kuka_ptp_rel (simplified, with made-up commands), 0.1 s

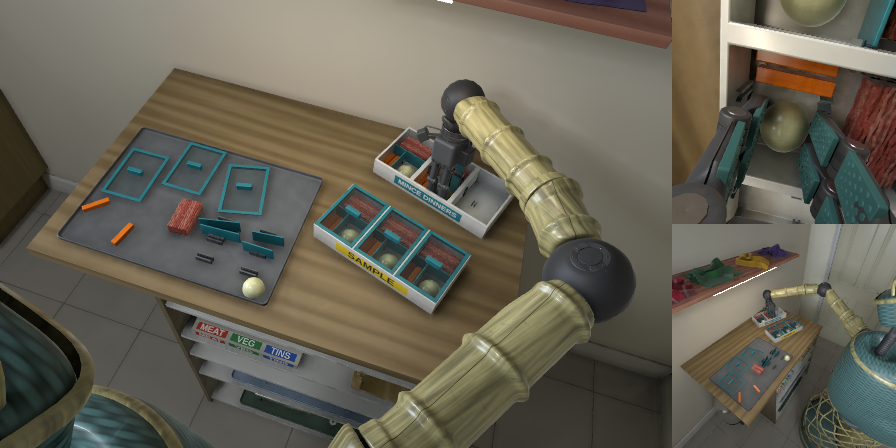R joints 107 46 61 75 -73 -87 -31, 850 -433 36, -16 -6 -99, 81 -58 -10, 39. Torso joints 592. Base. Camera 43 -258 954, 58 5 -82, 16 -99 5

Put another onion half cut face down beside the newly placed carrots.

GRIP(50.6)
